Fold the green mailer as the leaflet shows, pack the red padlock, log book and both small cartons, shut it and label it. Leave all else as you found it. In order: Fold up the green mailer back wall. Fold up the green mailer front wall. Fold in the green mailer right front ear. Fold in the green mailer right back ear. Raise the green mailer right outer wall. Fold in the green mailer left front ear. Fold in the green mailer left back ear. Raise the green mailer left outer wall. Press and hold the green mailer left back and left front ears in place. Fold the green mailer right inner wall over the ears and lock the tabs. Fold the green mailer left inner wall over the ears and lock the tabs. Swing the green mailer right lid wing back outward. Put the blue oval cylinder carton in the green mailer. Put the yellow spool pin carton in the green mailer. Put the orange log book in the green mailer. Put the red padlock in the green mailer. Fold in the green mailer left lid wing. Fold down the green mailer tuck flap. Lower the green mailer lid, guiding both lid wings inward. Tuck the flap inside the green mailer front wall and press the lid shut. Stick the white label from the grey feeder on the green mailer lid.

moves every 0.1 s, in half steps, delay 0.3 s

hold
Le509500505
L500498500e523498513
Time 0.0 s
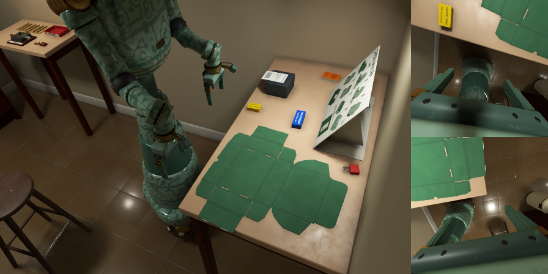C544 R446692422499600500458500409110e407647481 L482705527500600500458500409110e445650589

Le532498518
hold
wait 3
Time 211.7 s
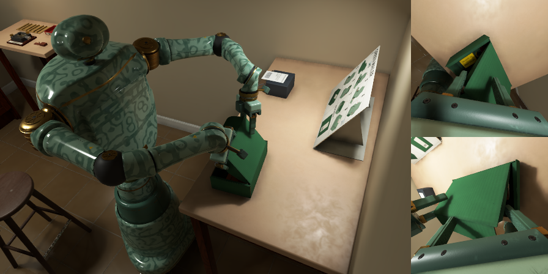C544 R494703442521584551469555423110e418645382 L511707471492597478541483410057e493657552

R490512503497496497500 L496506500
R490512503498496499500 L496504500
L496502500
hold
R497504501
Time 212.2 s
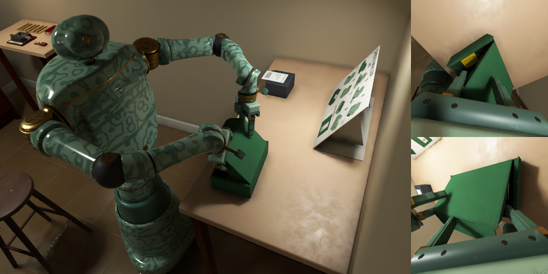C544 R492705443521583551473555421110e417646381 L510710472492597478541483410057e493658553

hold
R496506500498498499500 L500500500
R490514503497498497500 L498504506500502500500
R485524505497496497500 L496510509500504500500
R483530506497494497500 L491512512
R481532506497494497500 L489512513497502501504
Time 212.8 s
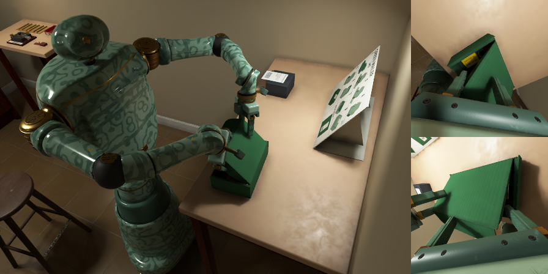C544 R491706443521583551474555421110e417646380 L510710472492597478541483410057e492658553

R480534507 L489510517497506501500
R481530506 L494508517495516502519
R488518504 L505506510490532505500
R497506501 L514508503483546506500
Re506492507 L516508497479552505500
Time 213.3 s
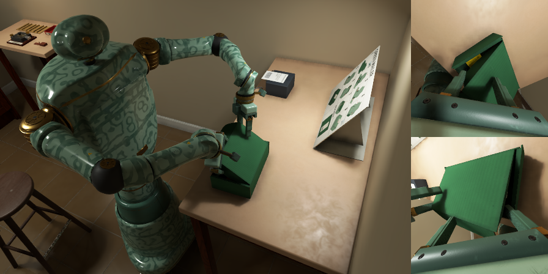C544 R486713445522583550479555419110e415650378 L508713476490597476536481409075e490660558

R503498499 L512508496480546503500
R507488492 L507504498489528502500
R509476486
R510468480
R503462475499502502500 L498500499500500500500
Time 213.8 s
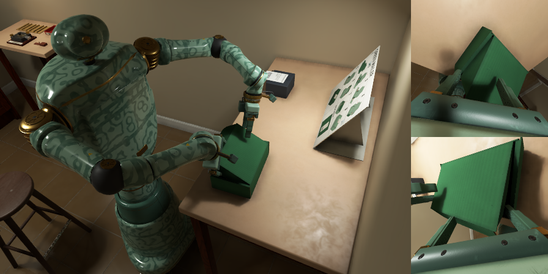C544 R486714445522584550479555419110e415649378 L510715476477592469504469405080e490662557

R495450468
R487440465499506504460
R487440472498522510500
R490448481496538516500
R493460491495548519500
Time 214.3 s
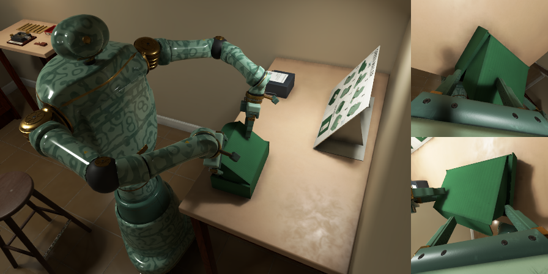C544 R487704439522584550477554419110e412642375 L511715476475591468499467406080e490663557

R495468496496552522500
R496470499496552522500
R497470497497552520500
R494470498495552519500
R496472500495552519476
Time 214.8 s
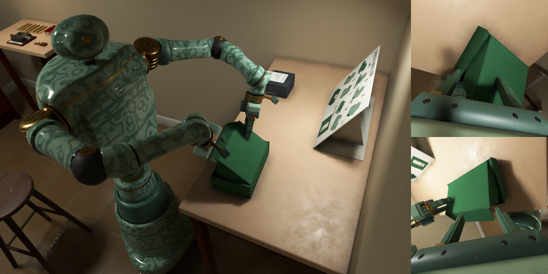C544 R485693435525588540445547431070e411631375 L511715476475591468500467406080e490663557

R497480503496554518500
R500488506497554514500
R503496510498556512500
R506502513496556509500
R507506515495556507500
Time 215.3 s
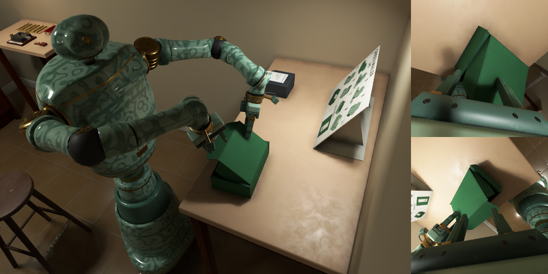C544 R484686435524594525412532464046e412621380 L511715476475591468500467406080e490663557

R506506517496556505500e515476544
R504506517496556505500
R503506514497550503500
R501504509497530501500
hold
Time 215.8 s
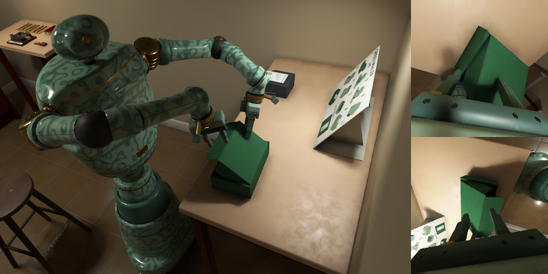C544 R486687438525597508404523515046e417614392 L511715476475591468500467406080e490663557

hold
hold
Re504516491
Re506536479
Re509550476
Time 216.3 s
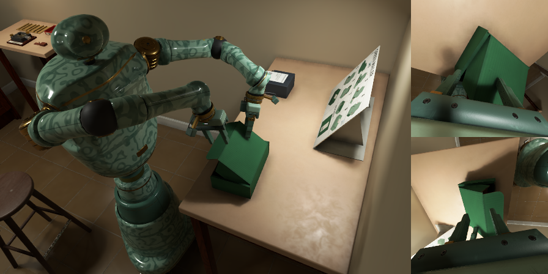C544 R486688440525597503408522532046e418613395 L511715476475591468500467406080e490663557

Re508552478
R500498500e507548481
Re503534486
hold
hold
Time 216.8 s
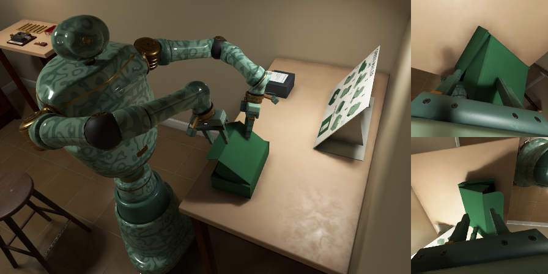C544 R486688440524597503408522532046e420624390 L511715476475591468500467406080e490663557

hold
R504524519498500512500
R509548540496502522500
R515556557495510526500
R516550555492518521500
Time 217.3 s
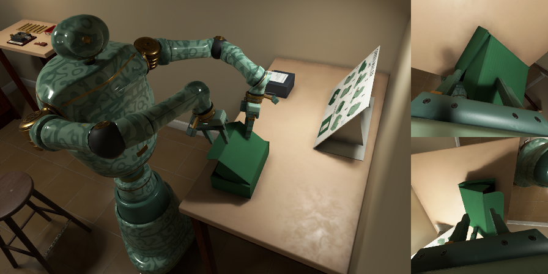C544 R486688440525597503408522532046e420626389 L511715476475591468500467406080e490663557

R510546536494514511500
R503548514 L503496499501502498500
R499544502497502492500 L528474489498512495500
R498536499496500488500 L556456476493522489530
R498520499497500490500 L574476457493528485500
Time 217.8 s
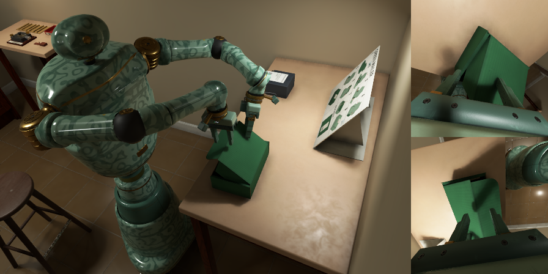C544 R489701451507600497408507539046e429634409 L511715476475591468500467406080e490663557

L578514440496528483500
L567544425501526481500
L547558420502522477500
L523572427502514477500
L504580444501508479500
